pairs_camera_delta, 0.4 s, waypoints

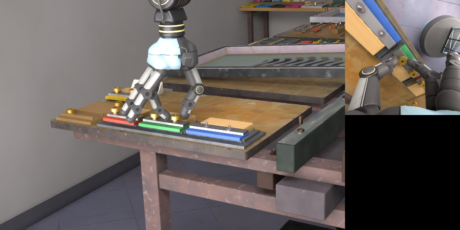R 6 -12 1365, 4 96 28, -96 12 -27, 22, tips 0 -24 176, 30 114 166, 0 22 179, -30 115 165. Base. Camera 431, -6 -96 -28

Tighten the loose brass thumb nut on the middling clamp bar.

position x=-1 y=+1 z=+0 rotation rx=-2.5 ry=-39.6 rz=-11.6 grip=+6 thumb thumb_x=+0 thumb_y=-3 thumb_z=+0 index index_x=+0 index_y=-1 index_z=+1 middle middle_x=+0 middle_y=+3 middle_z=+0 ring ring_x=+0 ring_y=+1 ring_z=-1 | base forward=+0 left=+0 turn_left=+0.0
